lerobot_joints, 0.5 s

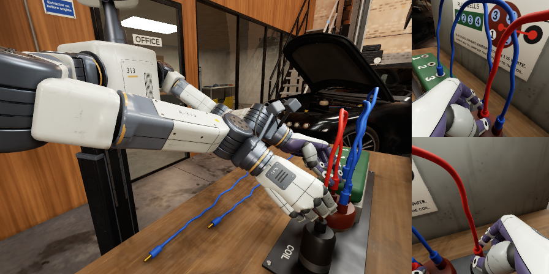R joints 85 46 -106 103 22 -60 151, 676 -200 961, 55 44 -71, 63 -77 1, 3, tips 14 35 125, 16 59 126, 7 46 63, -10 43 56, -22 42 51. L joints 56 -2 -61 71 -3 -75 119, 714 -90 965, 51 -46 -73, -71 -70 -6, 2, tips 16 -35 124, 17 -59 125, 7 -45 63, -10 -43 56, -22 -42 51. Torso joints 716. Base. Camera 582 -568 1202, -34 89 -30, 94 35 -3
{"right_j1.pos": 85.4, "right_j2.pos": 46.3, "right_j3.pos": -106.1, "right_j4.pos": 102.6, "right_j5.pos": 22.0, "right_j6.pos": -60.4, "right_j7.pos": 150.7, "right_grip.pos": 3, "right_thumb_x.pos": 14.5, "right_thumb_y.pos": 34.8, "right_thumb_z.pos": 124.6, "right_index_x.pos": 15.6, "right_index_y.pos": 58.9, "right_index_z.pos": 125.6, "right_middle_x.pos": 6.8, "right_middle_y.pos": 45.6, "right_middle_z.pos": 62.6, "right_ring_x.pos": -9.9, "right_ring_y.pos": 43.3, "right_ring_z.pos": 55.7, "right_little_x.pos": -21.9, "right_little_y.pos": 42.2, "right_little_z.pos": 50.6, "left_j1.pos": 56.5, "left_j2.pos": -1.6, "left_j3.pos": -61.4, "left_j4.pos": 70.9, "left_j5.pos": -2.8, "left_j6.pos": -74.9, "left_j7.pos": 118.7, "left_grip.pos": 2, "left_thumb_x.pos": 16.3, "left_thumb_y.pos": -35.3, "left_thumb_z.pos": 123.6, "left_index_x.pos": 16.9, "left_index_y.pos": -59.2, "left_index_z.pos": 124.5, "left_middle_x.pos": 6.8, "left_middle_y.pos": -44.7, "left_middle_z.pos": 62.5, "left_ring_x.pos": -10.4, "left_ring_y.pos": -43.3, "left_ring_z.pos": 56.0, "left_little_x.pos": -21.9, "left_little_y.pos": -42.1, "left_little_z.pos": 51.1, "t1.pos": 715.6, "forward.pos": 0.0, "left.pos": 0.0, "turn_left.pos": 0.0}

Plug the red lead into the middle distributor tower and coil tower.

{"right_j1.pos": 85.0, "right_j2.pos": 46.1, "right_j3.pos": -106.1, "right_j4.pos": 102.3, "right_j5.pos": 21.6, "right_j6.pos": -60.3, "right_j7.pos": 150.9, "right_grip.pos": 0, "right_thumb_x.pos": 16.0, "right_thumb_y.pos": 50.8, "right_thumb_z.pos": 119.4, "right_index_x.pos": 18.1, "right_index_y.pos": 43.3, "right_index_z.pos": 119.8, "right_middle_x.pos": 6.8, "right_middle_y.pos": 45.7, "right_middle_z.pos": 62.8, "right_ring_x.pos": -10.0, "right_ring_y.pos": 43.6, "right_ring_z.pos": 55.6, "right_little_x.pos": -21.4, "right_little_y.pos": 41.8, "right_little_z.pos": 50.9, "left_j1.pos": 56.2, "left_j2.pos": -1.7, "left_j3.pos": -61.6, "left_j4.pos": 70.6, "left_j5.pos": -3.1, "left_j6.pos": -74.6, "left_j7.pos": 118.9, "left_grip.pos": 0, "left_thumb_x.pos": 18.5, "left_thumb_y.pos": -62.1, "left_thumb_z.pos": 111.8, "left_index_x.pos": 20.7, "left_index_y.pos": -32.3, "left_index_z.pos": 110.7, "left_middle_x.pos": 6.8, "left_middle_y.pos": -44.7, "left_middle_z.pos": 63.0, "left_ring_x.pos": -10.2, "left_ring_y.pos": -43.3, "left_ring_z.pos": 55.8, "left_little_x.pos": -21.2, "left_little_y.pos": -41.3, "left_little_z.pos": 51.7, "t1.pos": 715.7, "forward.pos": 0.0, "left.pos": -0.1, "turn_left.pos": 0.0}
